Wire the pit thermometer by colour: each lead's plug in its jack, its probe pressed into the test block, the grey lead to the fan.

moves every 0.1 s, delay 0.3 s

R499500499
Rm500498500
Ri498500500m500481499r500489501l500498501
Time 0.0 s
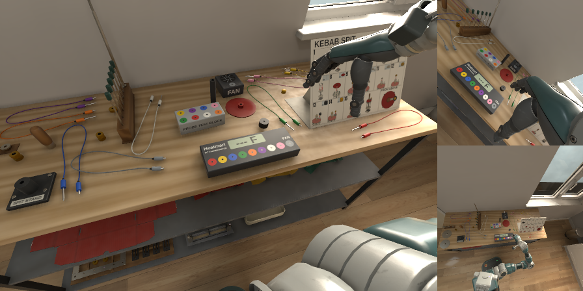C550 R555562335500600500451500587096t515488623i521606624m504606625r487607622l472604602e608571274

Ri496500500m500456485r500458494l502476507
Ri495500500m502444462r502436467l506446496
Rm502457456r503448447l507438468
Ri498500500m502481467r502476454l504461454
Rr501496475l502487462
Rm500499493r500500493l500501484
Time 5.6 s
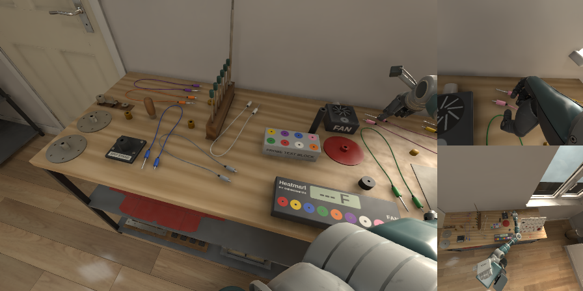C550 R642619382482596520576501565015t517526607i517568608m506544574r490540566l479539560e605578277

R499502499
hold
hold
hold
hold
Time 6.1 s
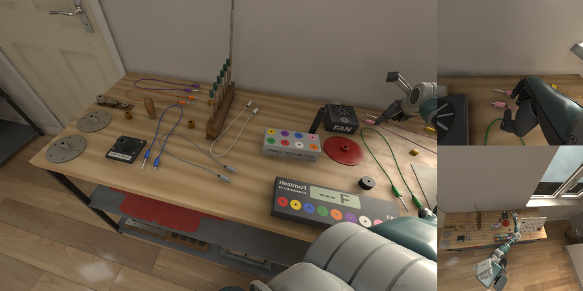C550 R644624383483596521578500562015t517526607i517568608m506544574r490540566l479539560e604578279

hold
R498498497
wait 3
R498500500501497501500t500502500i500499500
R498501502503493502500t500505498i500495498m500500499r500500499l500500499
R498503505504488504500t500502500i500497500m501500500r500499500l501500500
R498504507505485506500t500504498i501495498m500500499r500500499l500500499
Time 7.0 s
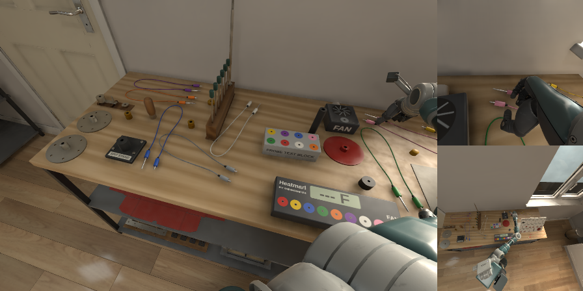C550 R644624383482596522578500563015t518526607i517568608m506544574r490540566l479539560e604579278

R497505507506485506500t501509496i502491496m500500497r500500497l500500498
R497506505505488505500t500499500i500499500m500500501r500501500l500500501
R498505502503492503500t500497502i499503502r500500501l500500501
R498503500m500500502
hold
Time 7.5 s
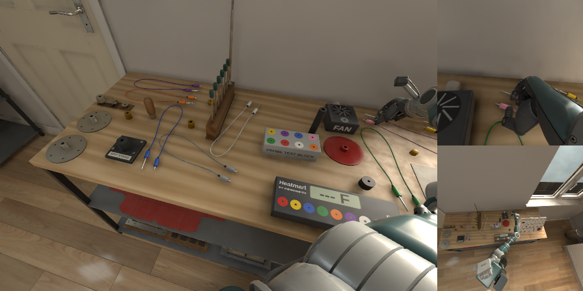C550 R643626386470592524563500578003t518534604i519560605m506544572r490540564l479539558e603580282

hold
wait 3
R498499497
hold
hold
hold
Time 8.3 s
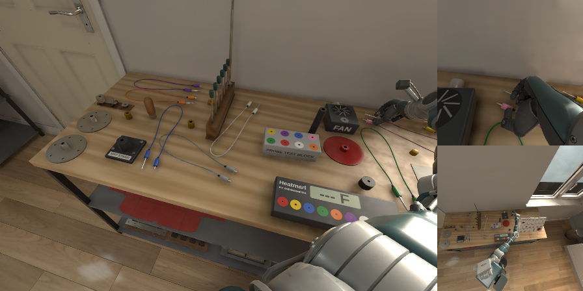C550 R642628387467591524559500581010t518529607i518565608m506544574r490540566l478539560e601580285

R498500497
R499501497
R499502498e499497502
R499503498
R498504498
R498505498
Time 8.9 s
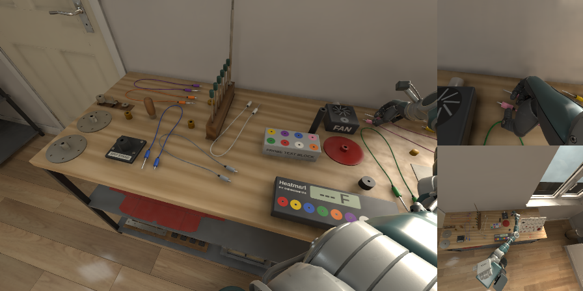C550 R643629387467591524559500581010t518529607i518565608m506544574r490540566l478539560e601581285

R498505498
R499505497
R499505497
R498505497
R498505498
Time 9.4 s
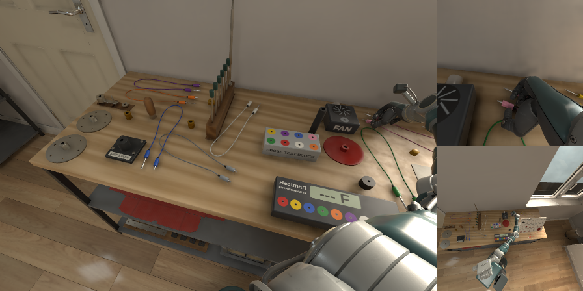C550 R643632387467591524559500581010t518529607i518565608m506544574r490540566l478539560e601581285

R498505498
R499504498
R499506497
R498498498
R498497497500500500500t499500500
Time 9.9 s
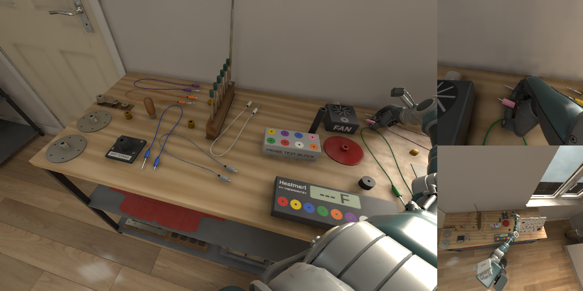C550 R643634387467591524559500581010t518529607i518565608m506543574r490540566l478539560e600582286

hold
hold
R498498498
hold
R499499498
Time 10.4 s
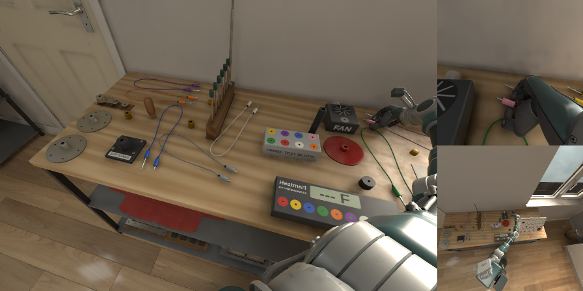C550 R643634387467591524559500581010t517529606i517565608m506543574r490540566l478539560e600582286

R499499497
hold
hold
hold
hold
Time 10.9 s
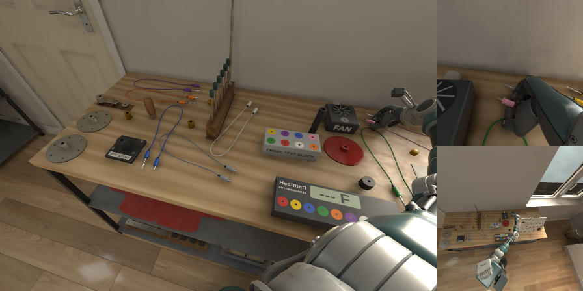C550 R643634387467591524559500581010t517529606i517565608m506543574r490540566l478539560e600582286

hold
R498499498
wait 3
R499498499
R499499500
R499500499
R499502498
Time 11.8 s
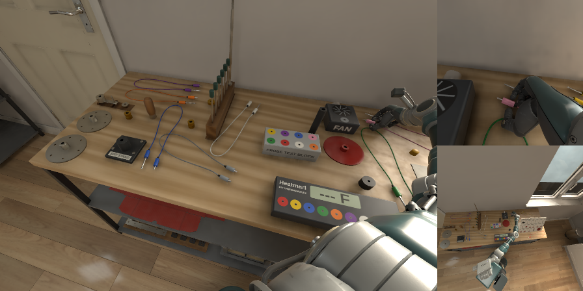C550 R643634387467591524559500581010t517529606i517565608m506543574r490540566l478539560e600582286

R499503497
R498499498
hold
Rt500500501
hold
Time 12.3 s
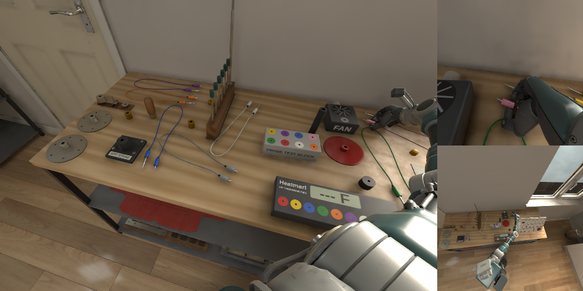C550 R643634388467591524559500581010t518529606i518565608m506543574r490540566l478539560e600582288

hold
hold
hold
Rt500502500i500498500
Rt500505500i501495500
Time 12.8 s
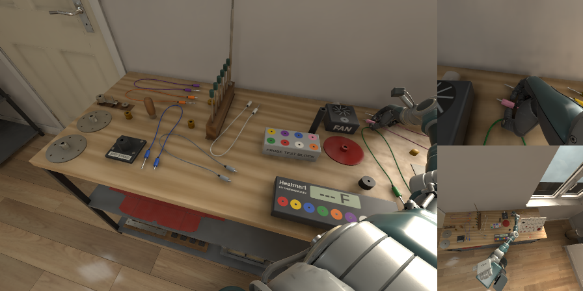C550 R643634388467591524559500581010t518529607i517565608m506543574r490540566l478539560e600582287

hold
Ri501495500
Ri500495500
Rt499502500i500495500
Rt500499499i500498499
Rt501507496i502492495m500500498r500500498l501500498
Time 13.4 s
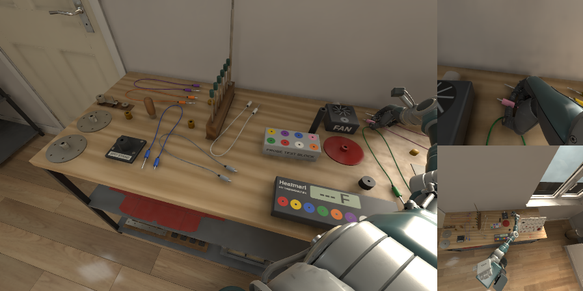C550 R643634388467591524559500581004t518533607i518560608m506543574r490540566l478539560e600582287

Rt501513493i503487492m500500497r500500497
Rt501512495i502489494m500500497l501500497
Rt500506497i501494497m500500497r500500497
Rm500500497r500500497l501500497
Rt500505497m500500497
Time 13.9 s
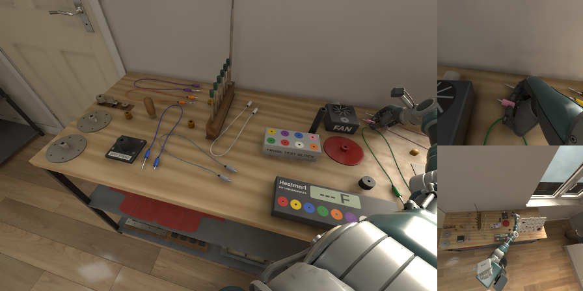C550 R643634388467591524559500581000t518534605i519556607m506543572r490540564l479539558e600582287

Rm500500497r500500497l500500498
R499500497m500500497l500500498
hold
Rm500500497r500501498l500501498
R498500498t501507497i502492496
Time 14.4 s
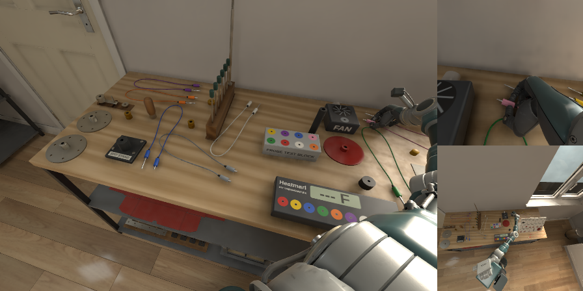C550 R643634388467591524559500581001t518535605i519557607m507544567r490540560l479539554e600582287

Rt501508496i502491495m500501498
Rt501510495i502489494r499501499l500501499
Rt501512494i502488493m500501499
Rt501513493i502487492l500501499
Rt501514493i503486492r500501499l500501499
hold
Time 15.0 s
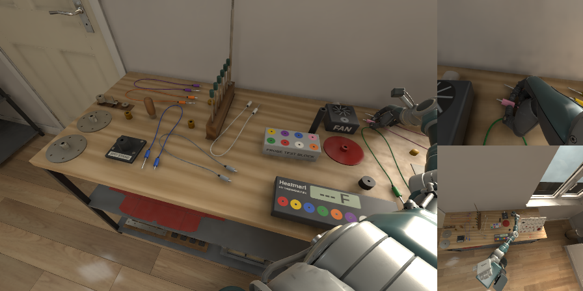C550 R643635388467591524559500581001t518535605i519556607m507544564r490541557l479540552e599582288

Rr500501499
R498497497
R497494497500500499500
R497488498500499499500t501512493i503488492r500501500
R496483498499497497500t501508496i502492495m500500499r500501499
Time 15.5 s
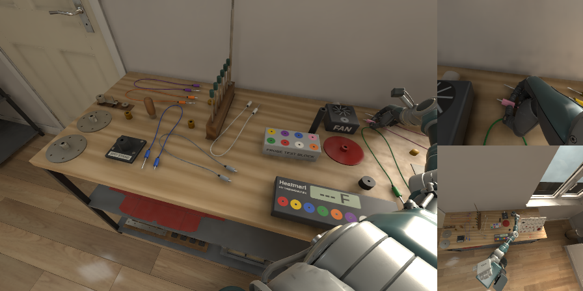C550 R643634388467591524559500581001t518535606i519556607m507545563r490542556l478542551e599582288

R495477498499495494500t500505498i501494497
R494475496498492491500
R493471496497489488500
R492469497497487484500
R490469497497484479500
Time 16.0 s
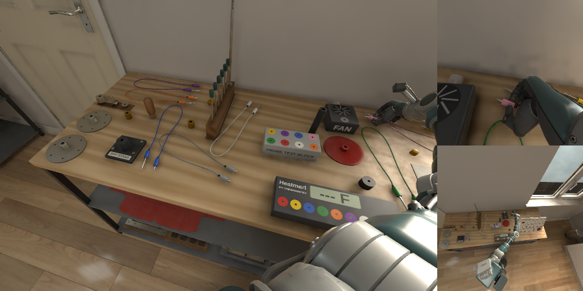C550 R642628387472593521555498583001t518534606i519556608m507545562r490543555l478542551e602579284

R489470495498482477500
R489471494500481475500
R489472492502481474500
R488473491505481473500e506507478
R487473489507481474500
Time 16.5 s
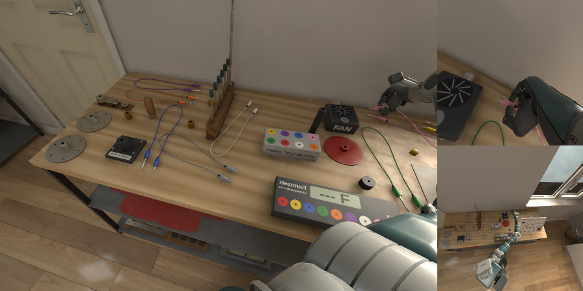C550 R640614386496599513533489594001t518534606i518557608m507545562r490543555l478542551e604576281

R486474487509481474500t501506497i502493496
R485475485511482475500
R485475483514483476500m500500501
R486476483515485478500t501508496i501491495
R487479484515486481500t501510495i501490494
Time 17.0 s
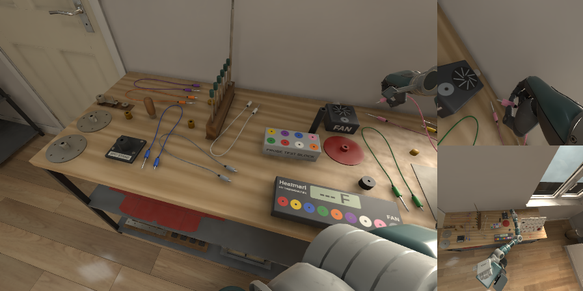C550 R636600382535590526493475597001t518534606i519557608m507545562r490543555l478542551e607581269

R489482487514488485500t501511494i501488493e498509473
R491486489512491489500t501513493i501487492e497508479
R493489492510494492500t501514492i501486491e495511488
R495492495507496495500t501511494i499490493m500500499e494513495
R496495497504497498500t502506497i499494496e496509498
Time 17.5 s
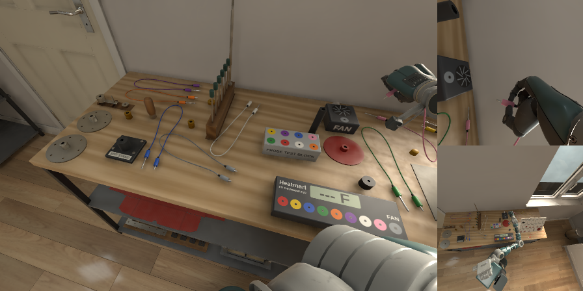C550 R631588376554563556458462583001t518534606i520556608m507545563r490543555l478542551e605590253

hold
hold
R499499500500500500500
hold
hold
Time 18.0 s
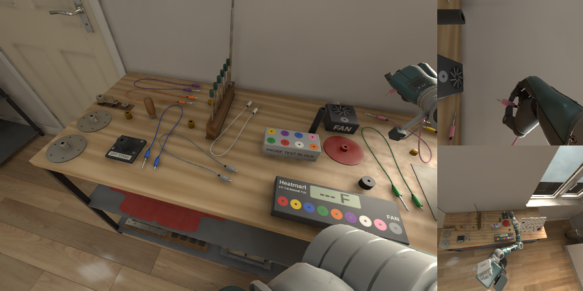C550 R629584374554552566449458575001t518534606i519556608m507545562r490543555l478542551e603594249

hold
R499500500
R499501501
hold
R499500501
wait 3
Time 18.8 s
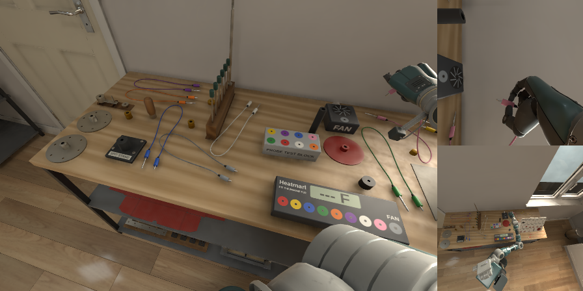C550 R629584374554552566449458575001t518534606i520556608m507545562r490543555l478542551e603594249

R498496500e500496501
R498489500e500489501
R498480499e500481501
R499473499e501476501
R499472499e501475502
R499474500e501476502
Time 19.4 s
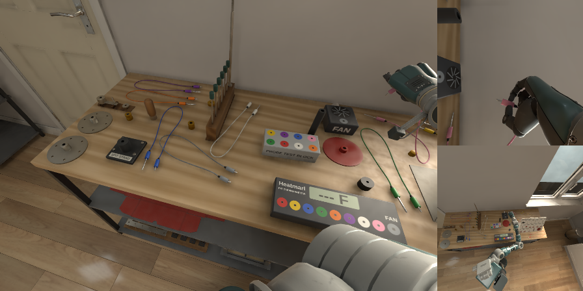C550 R629584374554552566449458575001t518534606i520556608m507545562r490543555l478542551e603595249

R499478500e500477501
R499484500e499479499
hold
hold
hold
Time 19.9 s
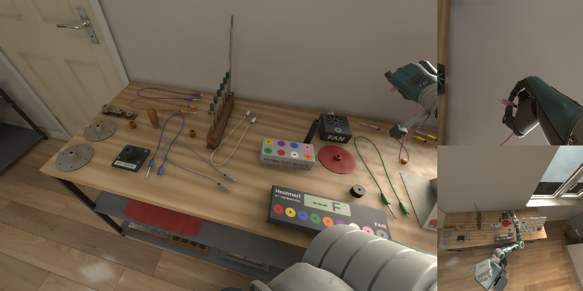C550 R629583374554552566449458575001t518534606i520556608m507545562r490543555l478542551e603595250

hold
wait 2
R497499501 B500500499
R494499504500499499500 B499501497
R491499508 B498501494
R488499511500498500500 B497502490
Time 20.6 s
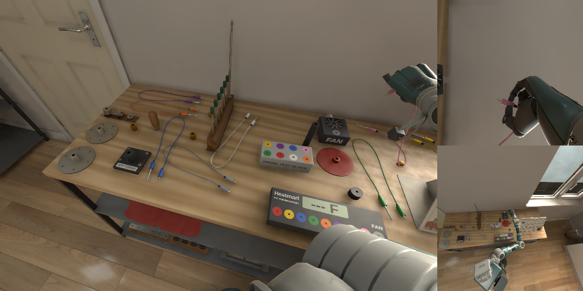C550 R629585374554552566449458575001t518534606i520556608m507545562r490543555l478542551e603595249

R485498514500497500500 B496502487
R481499518500497500500 B495503484
R478498520501497500500 B494503482
R475499522500496500500 B494504480
R473499524500495500500 B493504479
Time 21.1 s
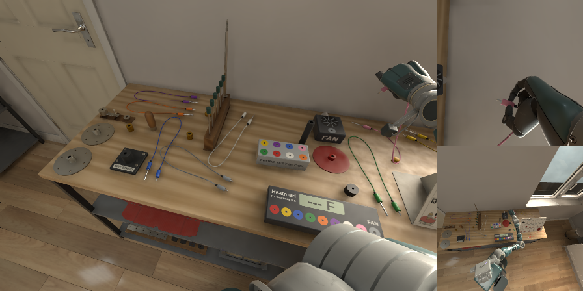C550 R624584380552552568446458573001t518534606i520556608m507545562r490543555l478542551e603594254

R472499525500495500500 B493505477
R470499526500495500500 B492505476
R469499525500495500500 B493505475
R468499525500495500500 B492504476
R468499524501495500500 B493504476
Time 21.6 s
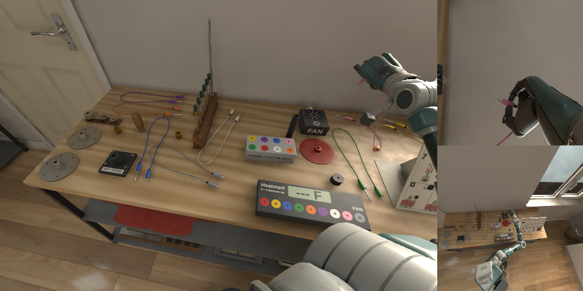C550 R613584391548552571442458570001t518534606i520556608m507545562r490543555l478542551e603592263

R469499523500495500500 B492504476
R470499521500495500500t502506497i500494496 B493505477
R471498519500496500500 B493504479
R474499516501496500500 B494504481
R476499515 B495503483
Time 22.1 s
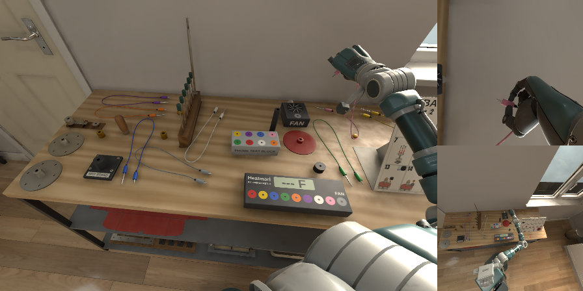C550 R598585405541552575436458565001t518534606i520556608m507545562r490543555l478542551e603587275

R481500512500497500500 B496503485
R483498509 B497502488
R488499506500498500500 B497502491
R492499503 B498501494
R496499501500499500500
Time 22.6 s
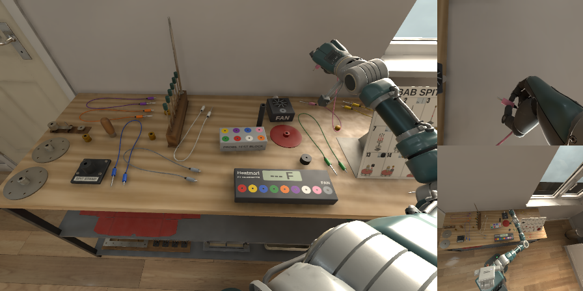C550 R586584414537552577432458560001t520534606i519556607m507545562r490543555l478542551e601582284

hold
hold
hold
hold
hold
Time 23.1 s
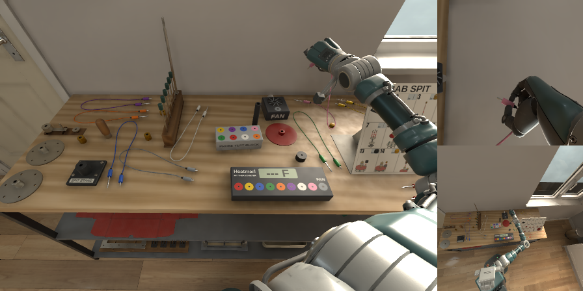C550 R582584417535552578431458559001t520534606i519556607m507545562r490543555l478542551e601580286

R502497497501501500500
R505495496501503499500
R509492495501506499500
R513489494502509499500t499506498i501494497
R519485492503512498500
R524482489503515497500
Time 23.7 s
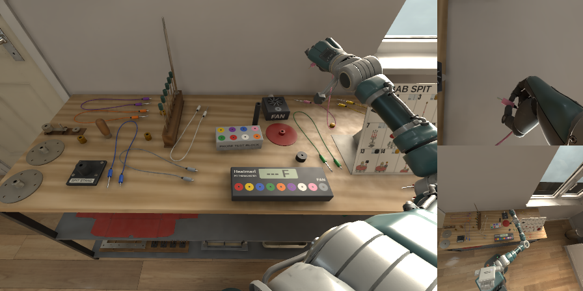C550 R583584416537551578432458560001t520534606i519556607m507545562r490543555l478542551e601581286

R529478488503518496500
R532476487503521495500
R533473487503523495500t501508496i502492496m500500501
R533471488504524494500t501509495i502491495
R531469491503525493500t501511494i502489494
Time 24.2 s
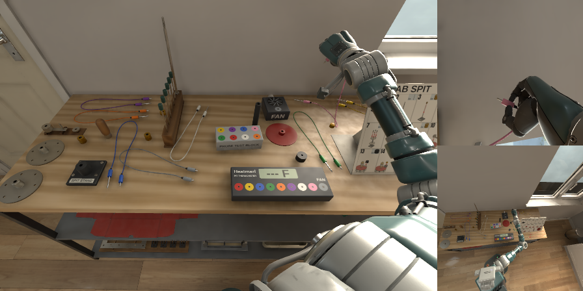C550 R596575411558546568447458574001t518534606i519556608m507545562r490543555l478542551e596592286

R529469494503527493500t501512494i502488493
R526467496502528493500t501513493i502487492
R524467498502528492500t501514493
R521468499501526492500
R519472499501524493500t501510495i502490494m500500499
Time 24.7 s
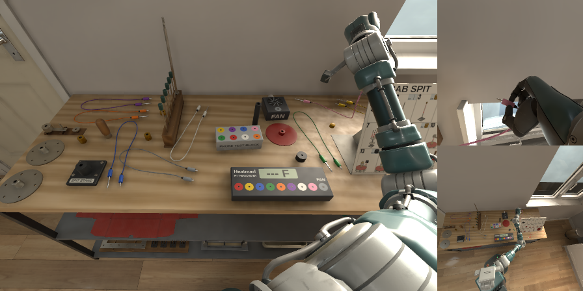C550 R612562406583537542474458587001t519534606i519556607m507545563r490543555l478542551e592590293

R515477499501520495500t500505498i500494497
R510481500500516496500t501505497
R505486500500510497500i498494496
R503490499500506498500
R502495498500503499500
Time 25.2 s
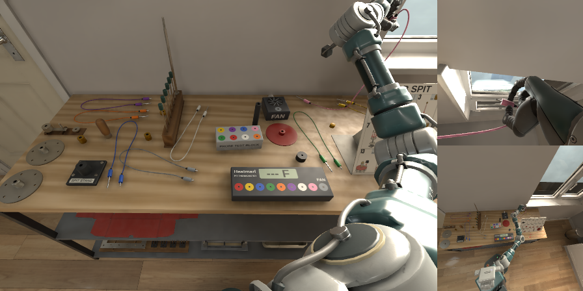C550 R622548405596526504508458590001t518534606i522556608m507545562r490543555l478542551e588577306

hold
hold
hold
hold
R499499498
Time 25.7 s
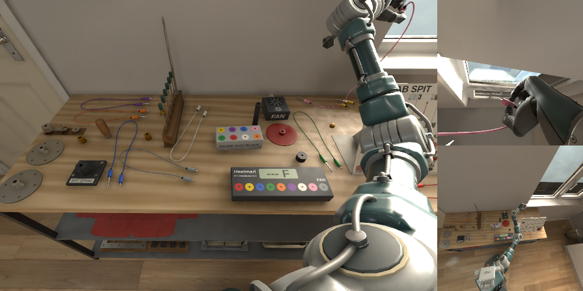C550 R624544405597524493517458589001t519534606i519556607m507545562r490543555l478542551e583576312

R499499497
hold
R500498497
hold
hold
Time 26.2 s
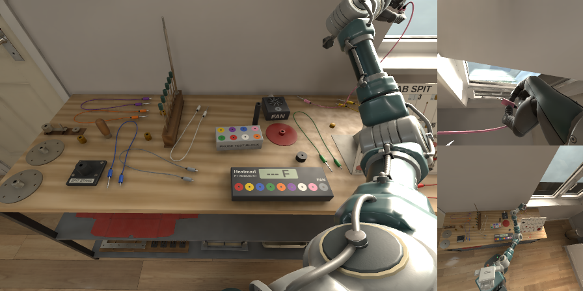C550 R624544405597524493517458589001t519534606i519556607m507545562r490543555l478542551e583576312

hold
hold
hold
R498497499
R497495500500498501500
R494491501500497502500
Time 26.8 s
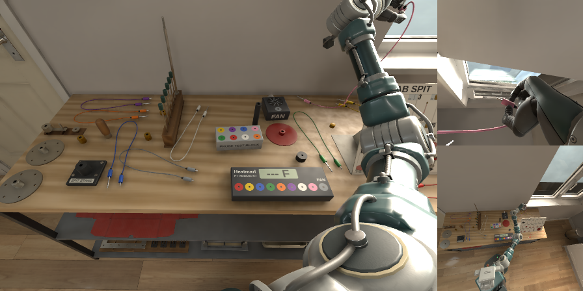C550 R624544405597524493517458589001t519534606i519556607m507545562r490543555l478542551e583576311

R493487501501495503500
R490484503501494504500
R489482504501493504500
R487478505501491505500
R485475505500490505500
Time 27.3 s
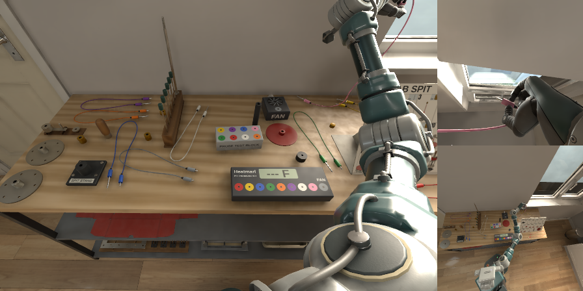C550 R622540406596527498514458590001t519534606i519556607m507545562r490543555l478542551e582575312

R484470504500489505500
R482467503500489504500t499505498
R481463501500488503500
R480461500500488502500
R479457498500487501500
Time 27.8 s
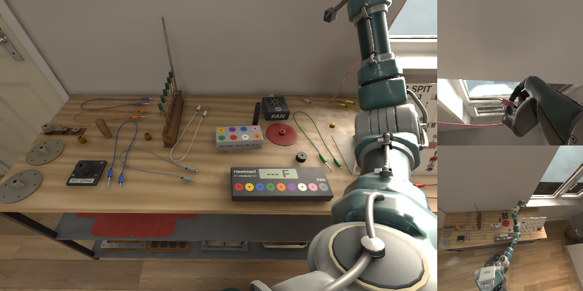C550 R615528410593535513503458591001t519534606i519556607m507545562r490543555l478542551e579571316

R477455496500486501500
R475454493501485500500
R474455489501484499500
R473458485501483498500
R473461480501482498500
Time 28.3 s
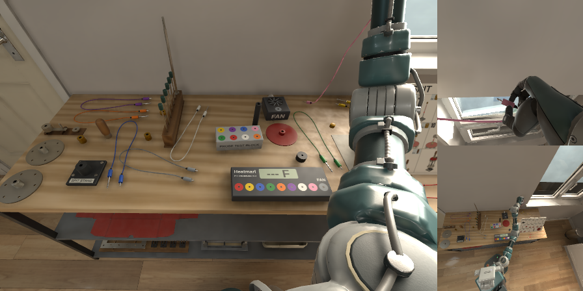C550 R604508411587537533484458589001t518534606i519556607m507545562r490543555l478542551e573563322

R474465475501482498500e504487497
R473467470502482497500e507489496
R473471466503481496500t501507496i502492495m500500501e507494496
R472474462503480496500t501509496i502491495
R471479459503479497500t501510495i502489494
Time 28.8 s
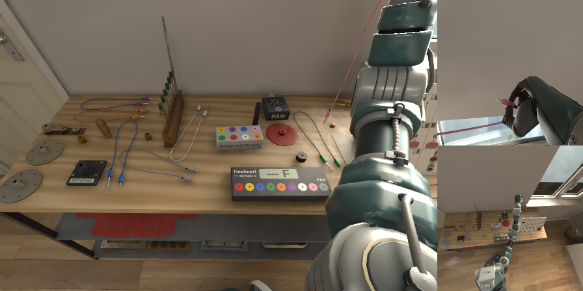C550 R590488404574533558457458580001t518534606i519556607m507545562r490543555l478542551e571554323

R470482457503479497500t501512494i502488492
R469486456503478498500t501513493i502487491
R467489456502477499500t501514493i503486491
R464493456501477499500
R462496457499477499500
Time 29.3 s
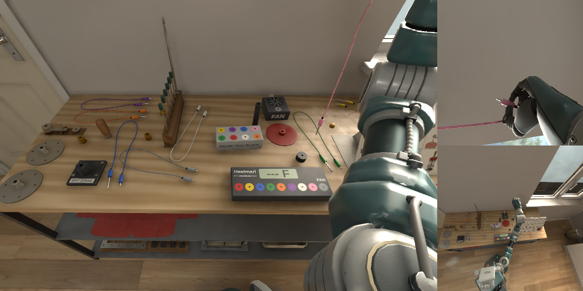C550 R574477386552525582429458557001t518534606i519556607m507545563r490543555l478542551e574552322

R459499458499478499500
R457500460499478499500
R455501463499479498500
R454500465498481498500e492494504
R452501467498482497500e491493504
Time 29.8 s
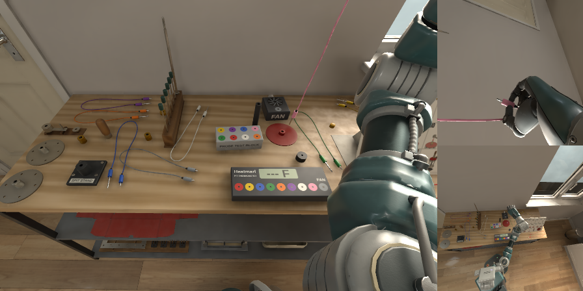C550 R554474366517523596412460525001t518535606i519556607m507545563r490543555l478542551e572550323

R450501469499483497500e488493505
R447501472500484497500e493496503
R446501475500486497500e491493503
R446502477500487496500e481492507
R445502479500488495500t501512494i502488492
